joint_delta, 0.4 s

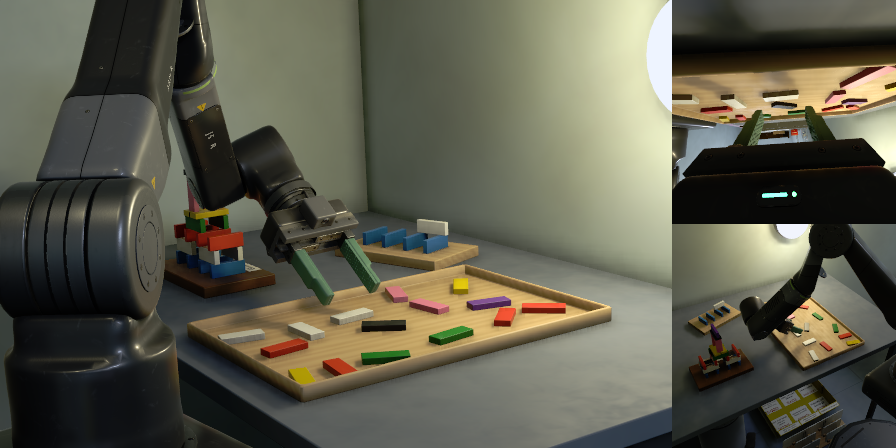R joints -44 57 84 -33 83 -25, 483 171 844, -3 -78 -62, 100 -5 1, 60. Torso joints 415. Camera -334 -836 1194, 61 76 -20, 77 -63 -5

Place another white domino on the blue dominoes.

R499507499502500501500
